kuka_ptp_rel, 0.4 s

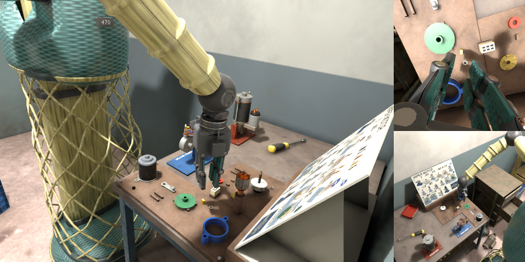R joints 104 19 44 101 99 47 -74, 696 -36 102, -1 0 -100, 54 84 -1, 24. Torso joints 821. Base. Camera 1003 -466 490, -57 69 -43, 75 66 6

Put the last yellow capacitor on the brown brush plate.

PTP_REL {A1 -4.02, A2 -1.37, A3 -1.55, A4 -3.69, A5 -1.90, A6 -2.57, A7 -2.30}
